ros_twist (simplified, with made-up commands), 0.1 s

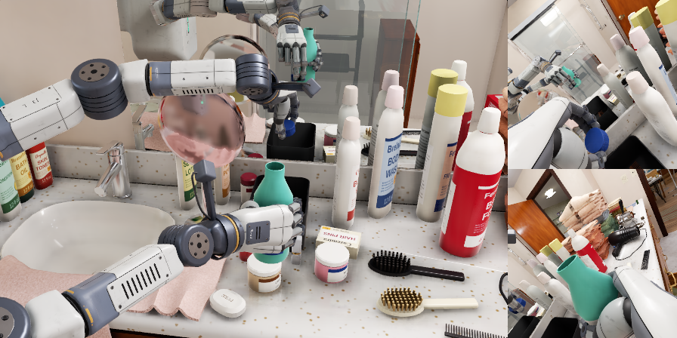R 554 324 239, -2 95 -31, 100 2 0, 33, tips 16 25 122, 21 84 128, 5 63 125, -13 78 121, -28 81 109. L 549 577 273, 6 27 -96, -20 -94 -28, 30, tips 15 -23 124, 24 -68 125, 6 -67 125, -10 -43 56, -22 -41 51. Camera 634 -405 716, -13 86 -49, 99 15 0

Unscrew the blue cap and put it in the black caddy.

right_twist: {linear: {x: 0.000, y: 0.003, z: -0.085}, angular: {x: 0.00, y: 0.00, z: 0.00}}
right_gripper: {position: 0.018}
right_thumb: {thumb_x: 0.000, thumb_y: 0.000, thumb_z: 0.000}
right_index: {index_x: 0.000, index_y: 0.000, index_z: 0.000}
right_middle: {middle_x: 0.000, middle_y: 0.000, middle_z: 0.000}
right_ring: {ring_x: 0.005, ring_y: -0.030, ring_z: -0.005}
right_little: {little_x: 0.000, little_y: 0.000, little_z: 0.000}
left_twist: {linear: {x: 0.000, y: 0.002, z: -0.090}, angular: {x: 0.00, y: 0.00, z: 0.00}}
left_gripper: {position: 0.015}
left_thumb: {thumb_x: 0.000, thumb_y: 0.000, thumb_z: 0.000}
left_index: {index_x: 0.000, index_y: 0.000, index_z: 0.000}
left_middle: {middle_x: 0.000, middle_y: 0.000, middle_z: 0.000}
left_ring: {ring_x: 0.000, ring_y: 0.000, ring_z: 0.000}
left_little: {little_x: 0.000, little_y: 0.000, little_z: 0.000}
